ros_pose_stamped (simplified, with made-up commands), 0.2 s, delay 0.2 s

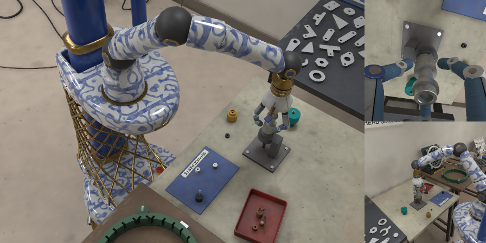R 485 277 152, -1 1 -100, -100 5 1, 47, tips 0 -31 146, 27 16 147, -27 16 146. Base. Camera 983 -476 1213, -49 39 -78, 60 80 2
pose: {position: {x: 0.4845, y: 0.2771, z: 0.1522}, orientation: {x: 0.691, y: -0.723, z: -0.005, w: 0.002}}
gripper: {position: 0.0467}
thumb: {thumb_x: 0.0000, thumb_y: -0.0310, thumb_z: 0.1462}
index: {index_x: 0.0273, index_y: 0.0160, index_z: 0.1468}
middle: {middle_x: -0.0271, middle_y: 0.0159, middle_z: 0.1463}
base: {forward: 0.0000, left: 0.0000, turn_left: 0.000}

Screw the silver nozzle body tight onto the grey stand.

gripper: {position: 0.0314}
thumb: {thumb_x: 0.0000, thumb_y: -0.0226, thumb_z: 0.1470}
index: {index_x: 0.0195, index_y: 0.0113, index_z: 0.1468}
middle: {middle_x: -0.0201, middle_y: 0.0118, middle_z: 0.1470}
